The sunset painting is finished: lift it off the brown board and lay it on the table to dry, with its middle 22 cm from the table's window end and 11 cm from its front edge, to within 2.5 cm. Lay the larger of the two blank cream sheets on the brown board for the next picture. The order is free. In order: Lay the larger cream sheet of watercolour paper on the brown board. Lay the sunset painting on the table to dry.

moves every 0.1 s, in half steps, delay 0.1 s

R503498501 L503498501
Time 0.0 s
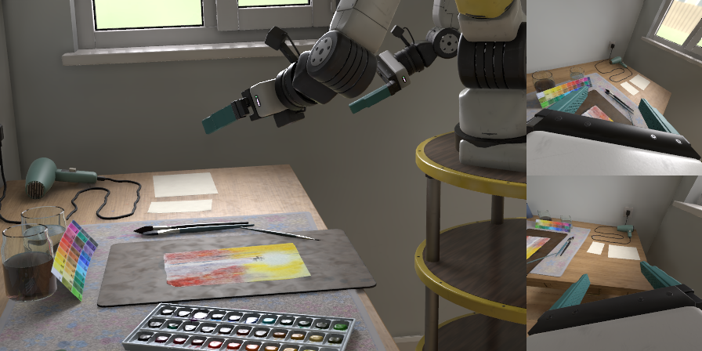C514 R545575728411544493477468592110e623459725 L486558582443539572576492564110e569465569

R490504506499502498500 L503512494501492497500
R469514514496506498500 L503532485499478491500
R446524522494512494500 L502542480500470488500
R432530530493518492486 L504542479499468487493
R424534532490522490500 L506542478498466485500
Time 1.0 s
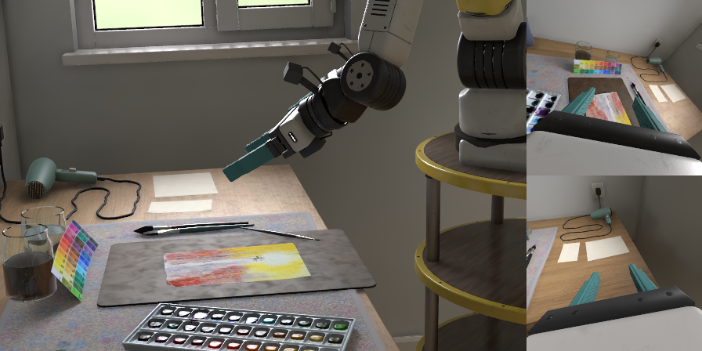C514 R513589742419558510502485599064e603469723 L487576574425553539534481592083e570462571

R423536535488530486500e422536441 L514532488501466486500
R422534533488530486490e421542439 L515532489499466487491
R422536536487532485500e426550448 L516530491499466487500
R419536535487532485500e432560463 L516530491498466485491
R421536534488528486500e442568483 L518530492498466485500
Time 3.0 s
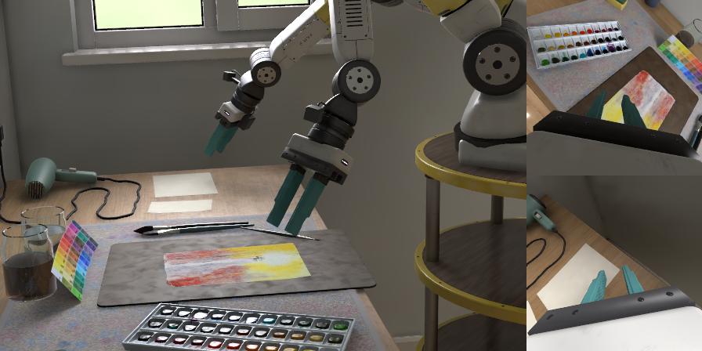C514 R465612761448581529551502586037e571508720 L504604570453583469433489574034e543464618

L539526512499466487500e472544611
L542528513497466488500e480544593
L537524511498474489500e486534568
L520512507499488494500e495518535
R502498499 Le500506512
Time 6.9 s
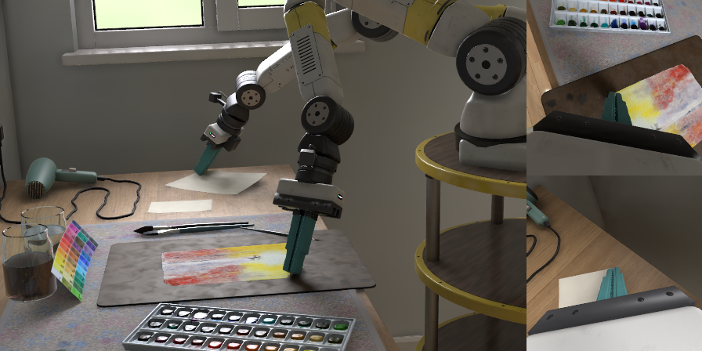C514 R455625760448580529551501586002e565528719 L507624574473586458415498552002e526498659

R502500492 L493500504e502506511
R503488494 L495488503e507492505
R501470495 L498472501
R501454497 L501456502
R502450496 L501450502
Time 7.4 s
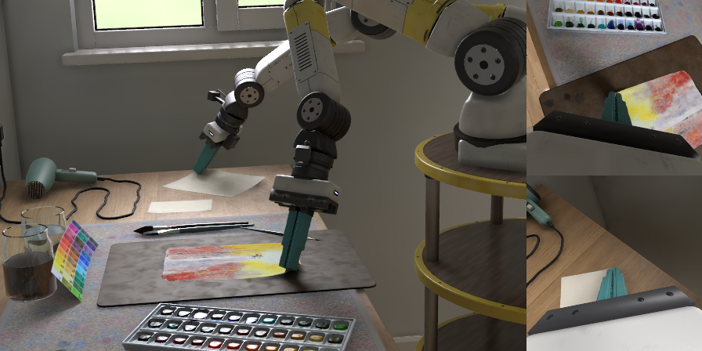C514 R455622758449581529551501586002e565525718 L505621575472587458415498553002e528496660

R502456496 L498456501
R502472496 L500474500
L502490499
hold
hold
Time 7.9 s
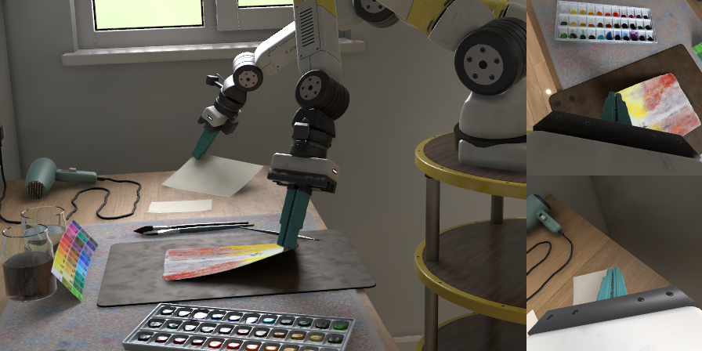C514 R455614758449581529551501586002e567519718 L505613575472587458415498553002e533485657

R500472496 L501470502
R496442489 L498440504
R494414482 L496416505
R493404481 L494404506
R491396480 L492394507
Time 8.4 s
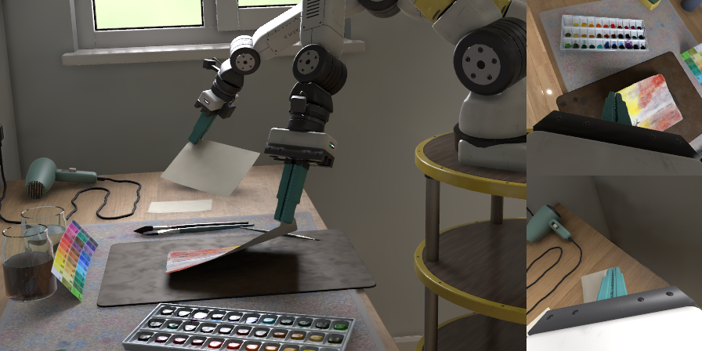C514 R453601755449581529551501586002e568513717 L504599576472587459415498553002e543471651

R490392478498500501500 L491390505
R491390473496496500500 L491388505
R492394470496490500500 L492388502
R495406459494486501500 L492394493498504501500
R497418442492484502500 L492402479498508501500
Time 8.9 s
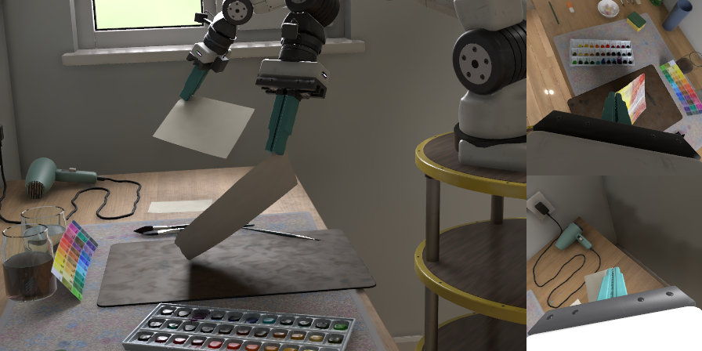C514 R450572748447581525547503588002e571503716 L501569577472587459415498553002e576447621

R502436420491482501500 L494416453498516501500
R508454401491482501500e515472498 L495432427497528502500
R511474392491480501500e515474503 L495454415497534502500
R514488388488478500500 L496470412497538502500
R516496387488478500500 L498482413495538503500
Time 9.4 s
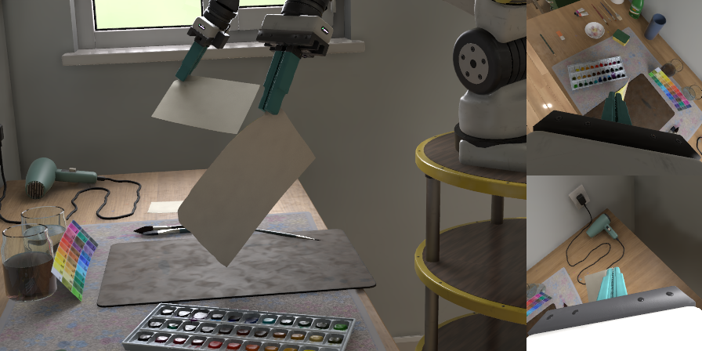C514 R451559723444582509531511595002e576493715 L499552560463586465430499571002e600450582

R517498386488478500500 L500486412496538505500
R516498384488478503500 L498488416498534504500
R516500384487476501500 L498488420497530502500
R516498387488476500500 L499490431497524502500
R518498388488478500500e492510498 L503492441498518501500
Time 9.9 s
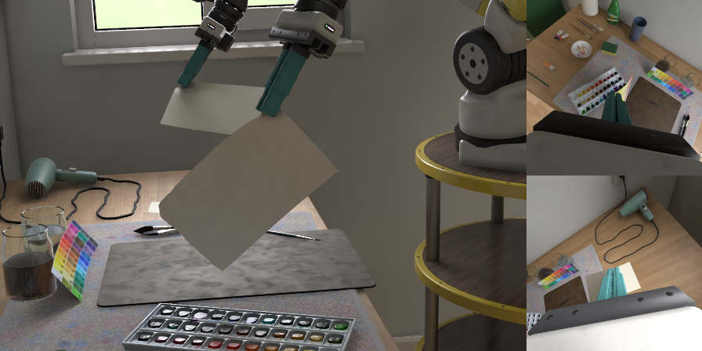C514 R454559692444582488511521597002e579488714 L498549537452584477456500590002e614464558

R517498386488480500500e490512494 L502494464498510501500
R516498387489480502500
R517496386491480501500
R519496385491480501500 L504498500
R517496386491482501500
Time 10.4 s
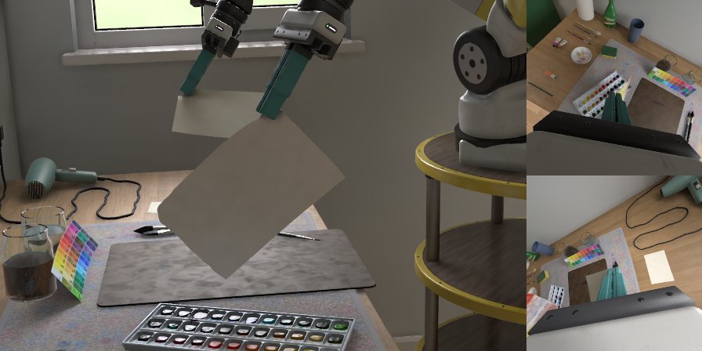C514 R459559660448580471492529595002e576490711 L498548531450584479461500592002e618471551

R517496389491486501500
R518496391494490501500
R517496389
R518498391500498500500
R518498391
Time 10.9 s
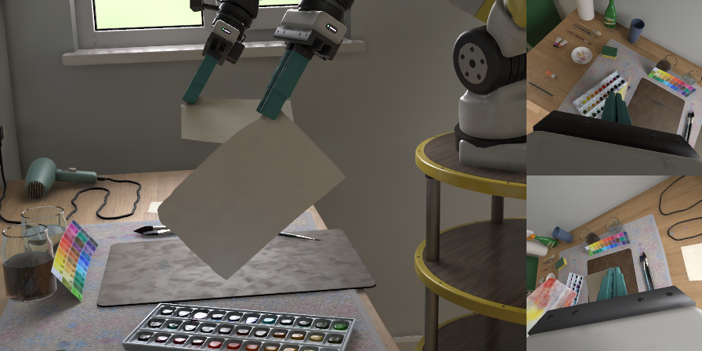C514 R463559630451579462483534592002e572491700 L498549531450584479461500592002e618471551

R516500392
R514504393
R513524402e488514426
R508548417e486526432
R499576450e479540456
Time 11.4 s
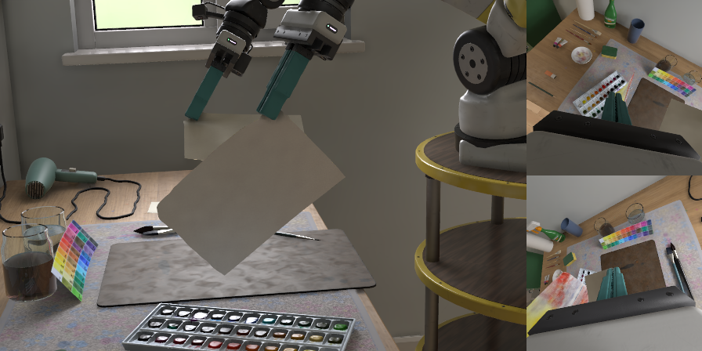C514 R466563601452579462483534593002e569492680 L498549531450584479461500592002e618471551

R490594487e476550482
R483602510e472560495
R477604516e470570496
R474602515e472576495
R477600516e475578496
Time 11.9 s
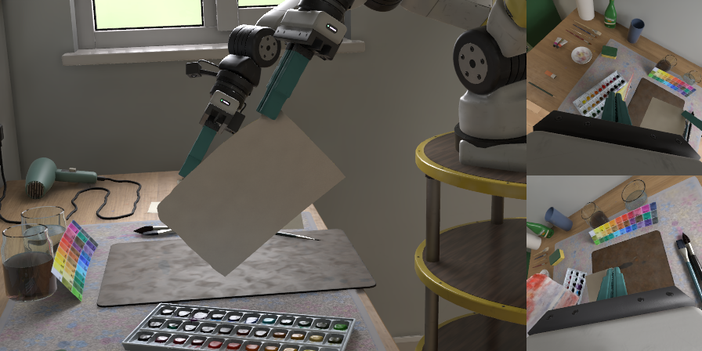C514 R461590599452579462483534593002e563506674 L498549531450584479461500592002e618471551

R480594514e480576493
R485586511e483572491
R490574506e488564491
R494564506e492556491
R496552505e495548491
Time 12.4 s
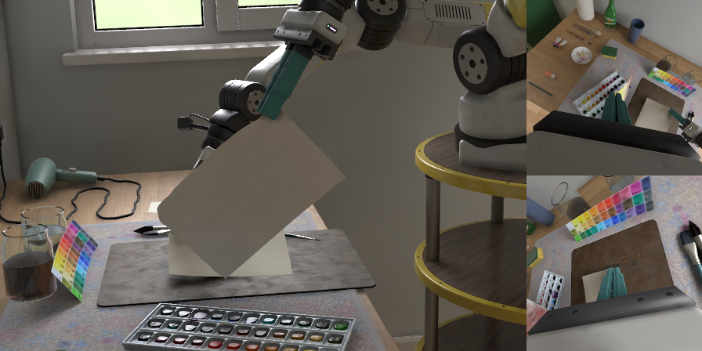C514 R456614602452579462483534593002e558525672 L498549531450584479461500592002e618471551

R498540504e496540493
R501522502e497526495
R503506501e498512497
Re501506497
hold
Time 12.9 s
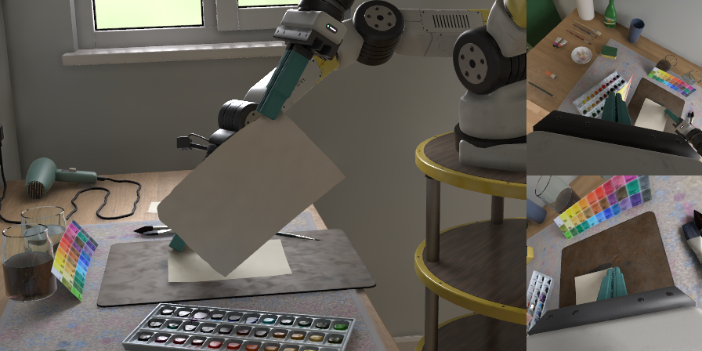C514 R455621603451579462483534593002e557532671 L498549531450584479461500592002e618471551

hold
R503498501500500500523
hold
hold
hold
hold
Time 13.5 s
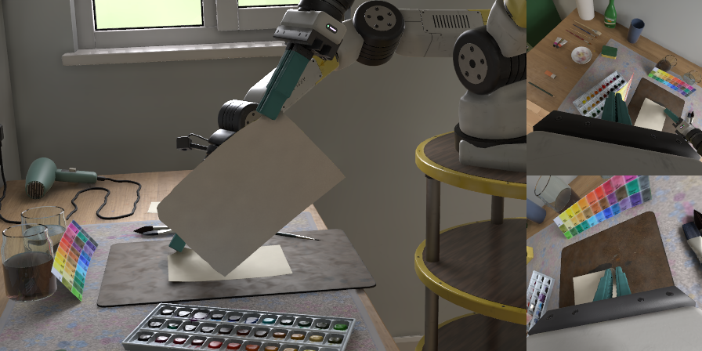C514 R455622603451579462483534593021e557533671 L498549531450584479461500592002e618471551

hold
R505490501
R510466506
R516440516
R525422532
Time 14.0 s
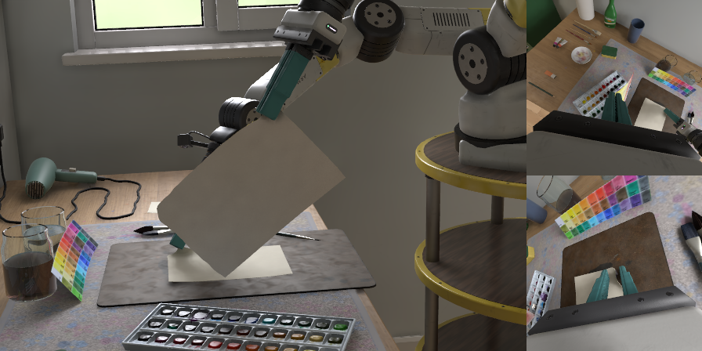C514 R456619603451579462483534593025e557530672 L498549531450584479461500592002e618471551

R532420548 L503496510500502500500
R536426567 L501496534500504500500
R538436582500498500509e527426575 L500498560503508501500
R537448592e531438577 L499498582504512500500
R537458596502500499517 L498500596503514498500
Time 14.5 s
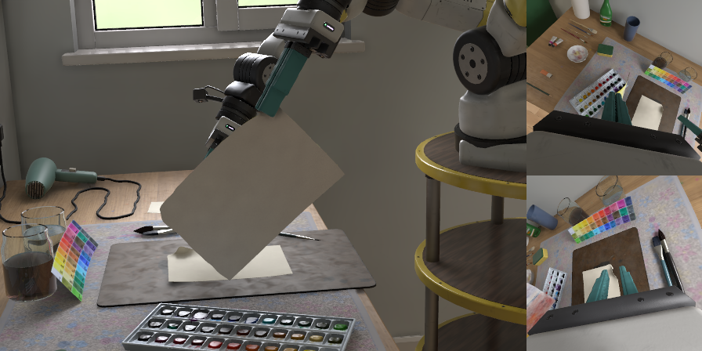C514 R463599618451578462483534592025e563506688 L497548538449584481464500593002e618470553

R537466601502502499500 L497500608503516498500
R537470604504504500526 L498500612505518497500
R537470604504504500500 L499498611508520498500e478500499
R537470601504504500508 L498498609506522499500e474502494
R537470604507504500500 L497500610506522499500e468500497
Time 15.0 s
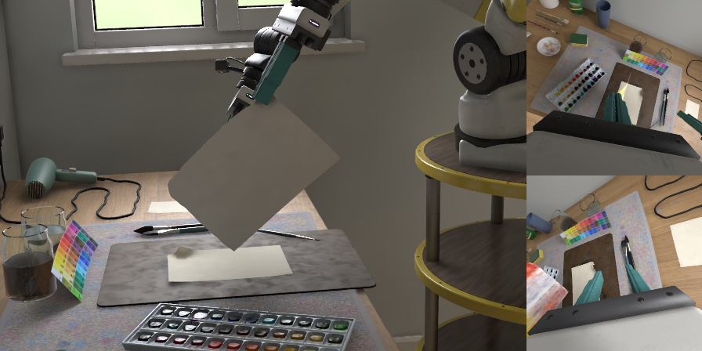C514 R473590645449579465485531594051e574492707 L496549566449586492479496598002e614466556

R537472604507504500500 L498500612507522496500e462496501
R540474602507506500500 L498498612507522496500e457496502
R543478602507506500500 L499498611506522499500e455498503
R546480600507506500500 L499498611508524498500
R551484600507506500500 L499498611508524498500
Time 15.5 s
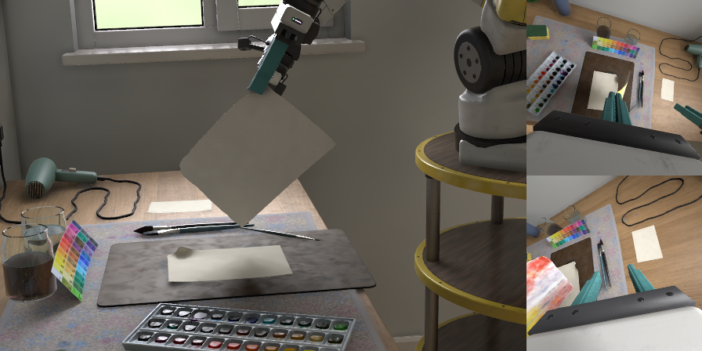C514 R483583673447580473489525596059e588482721 L494549597451587507499492600002e605465556

R554486598510506501500 L499498611507524496500
R557490599510506501500 L499498611507524496500
R559496595507506500500 L499498611508524498500
R561498594507506500500 L499498611506524499500
R563498593507506500500 L499498611506522499500
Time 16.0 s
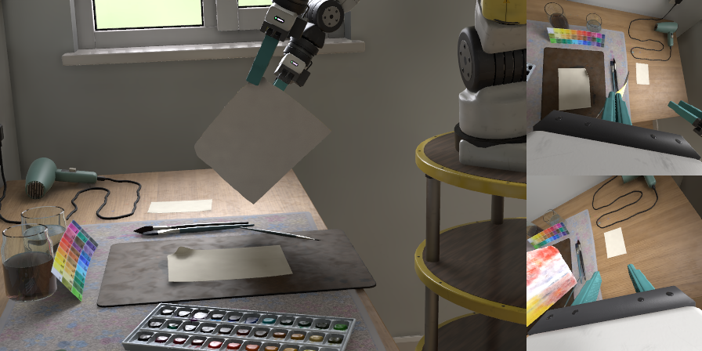C514 R497580700445581483495518598059e604474731 L493549627458588522521485597002e589464561

R564498595507506500500 L501498610508522498500
R564500595508506502500 L501498610508522498500
R565500592508506502500e554486517 L500498608506520499500
R565498592507506500500 L498498609506520499500
R565498592507506500500 L500496608506520499500
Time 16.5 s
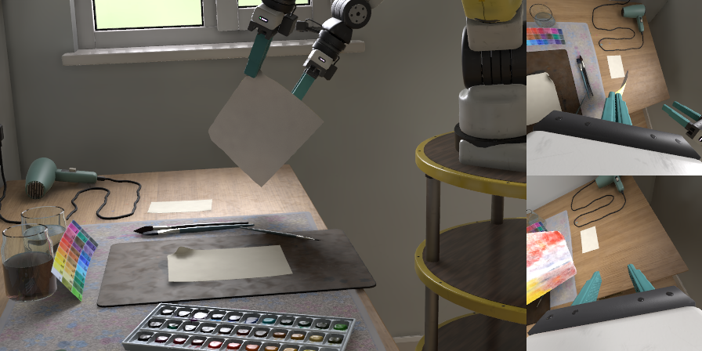C514 R514580726442581492500510599059e621468737 L492549658466587535539479590002e571462571

R563500593507506500500 L500496608506518499500
R565500592507506500500 L500498608503514498500
R562500591507504500500 L498498609503512498500
R559498586505504501500 L497496608504510500500
R554498577503504501500 L498498605
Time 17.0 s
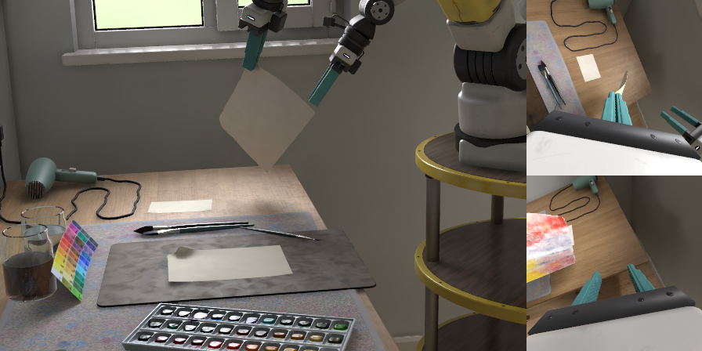C514 R530580752442581501505503600059e638469745 L491550688474587543552475582002e552466585

R548500567503502501500 L498500605
R540500558503502501500 L496508606
R531498542503502501500 L494524594e442536575
R516500521 L491554565e423572542
L487582530e408608509
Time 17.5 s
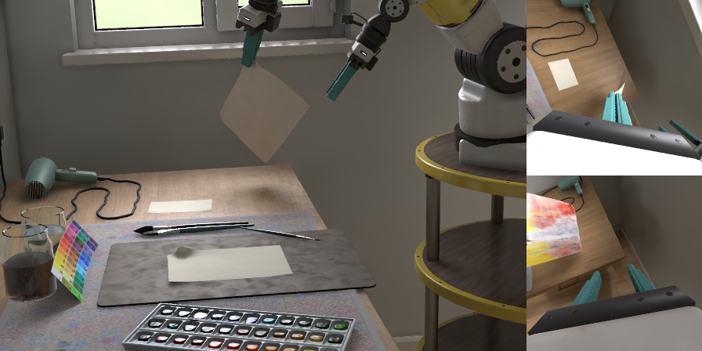C514 R542580769441581504508500600059e653474752 L490552716476586544554474580002e537471606

L483596498e428600486
L482596473
L481594460
L478594457
R502498499 L477594456
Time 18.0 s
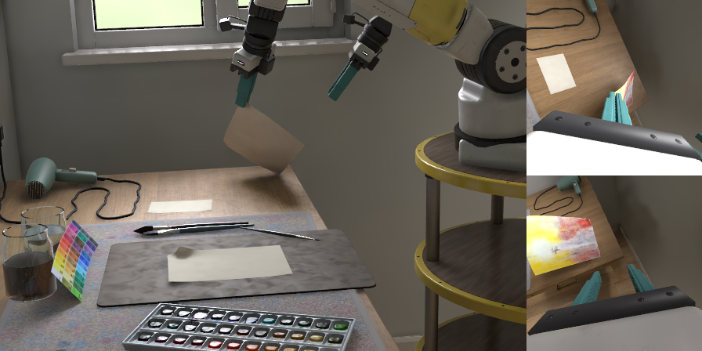C514 R543580770441581505508500600059e654475753 L485577716475586545554474580002e521492604

L476594454e470578469
L480594461e471584470
L483594466
L487586473
L490576478
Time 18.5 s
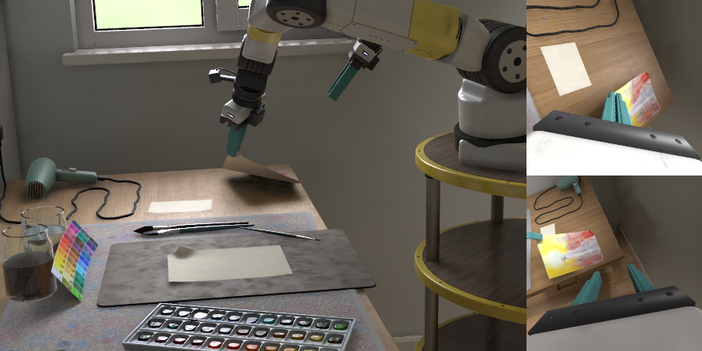C514 R542580770441581505508500600059e654475753 L479604705475586545554474580002e515509596

L493566483
L495556487
L497546490
L499534494
L501516495
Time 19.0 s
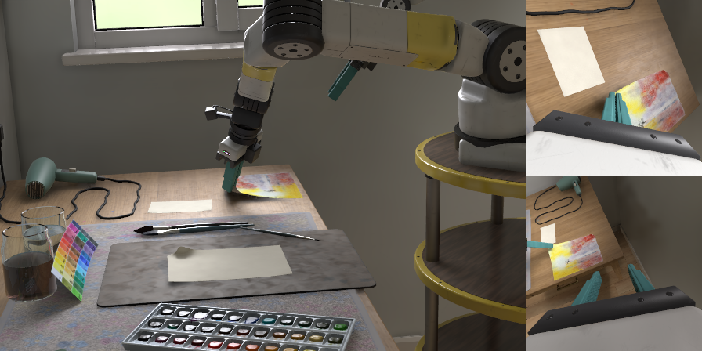C514 R543580770441581505508500600059e654475753 L476621701475586545554474580002e512522595

hold
L502498499
hold
L502498499500500500523
hold
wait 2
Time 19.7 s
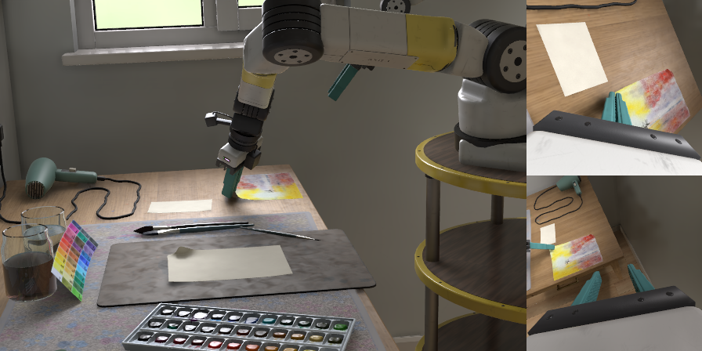C514 R543580770441581505508500600059e654475753 L476624701475586545554474580002e512523595

hold
hold
L503492498
L506472494
L507448489e510456494
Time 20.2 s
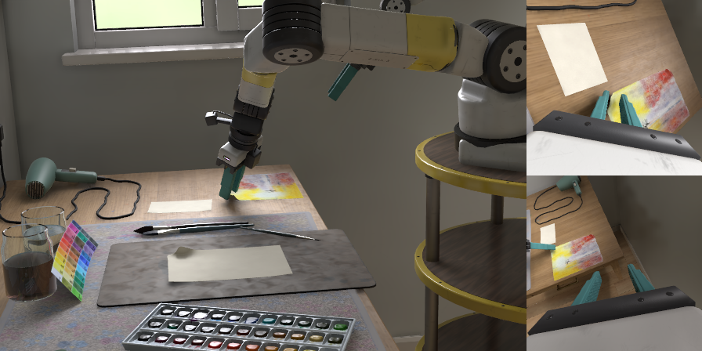C514 R543580770441581505508500600059e654475753 L477622700475586545554474580025e512523594

L509428483
L511416482500500500516
L512412481
L513414483500500500527
L510422485
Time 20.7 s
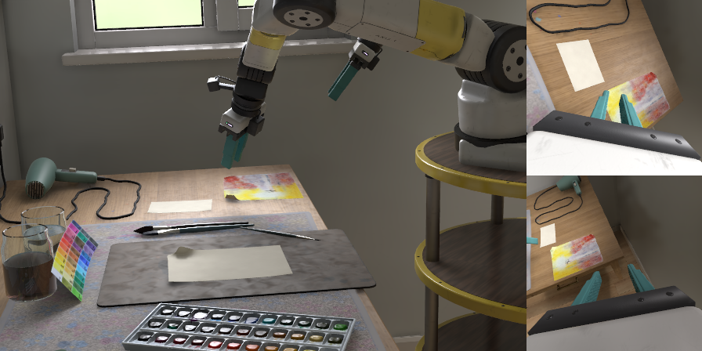C514 R543580770441581504508500600059e654475753 L479602696475586545553474580025e518508589

L509432488500502500535
L509442488
L508454491
L503476494
L502492499
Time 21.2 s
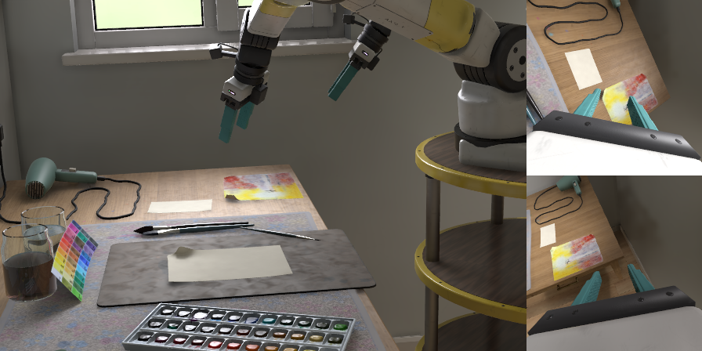C514 R543580770441581504508500600059e654475753 L481586693475586545554474580060e524497584

hold
hold
hold
hold
hold
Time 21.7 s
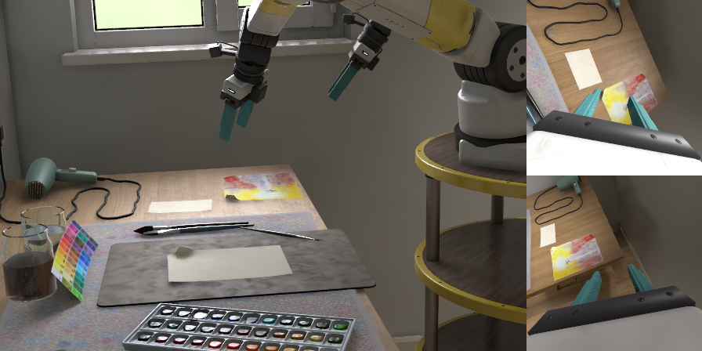C514 R543580770441581505508500600059e654475753 L481586693475586545554474580060e525497584

hold
hold
hold
hold
hold
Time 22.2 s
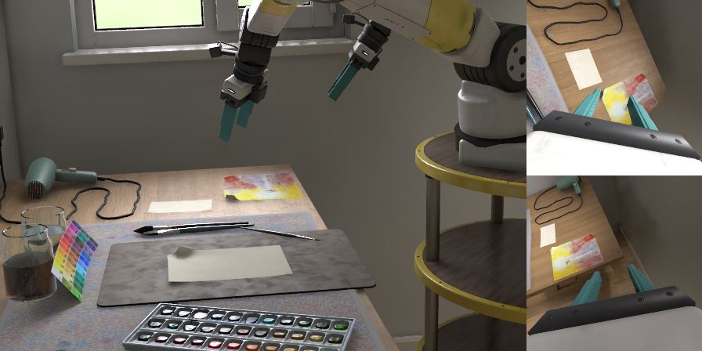C514 R543580770441581505508500600059e654475753 L481586693475586545554474580060e525497584

done
